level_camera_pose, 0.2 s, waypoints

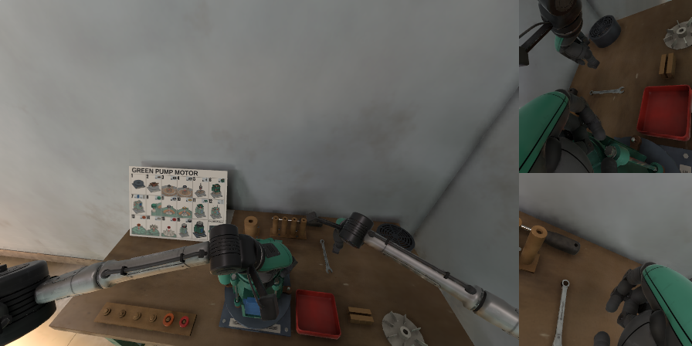R 252 549 386, 0 100 0, 44 0 90, 12, tips 17 28 106, 17 66 108, 6 43 74, -10 40 66, -21 39 60. L 39 475 234, 0 100 1, -84 1 -54, 10, tips 17 -29 107, 18 -65 108, 6 -43 74, -10 -41 65, -21 -39 59. Base. Camera 693, 0 57 82, 100 0 0
R563637347500600500544500590012t500500500i500500500m500500500r500500500l500500500 L510619308500600501416501446010t500500500i500500500m500500500r500500500l500500500 B500500500

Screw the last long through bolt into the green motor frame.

Rt499500500 L510619309500600501420501440011i500501500r500501501
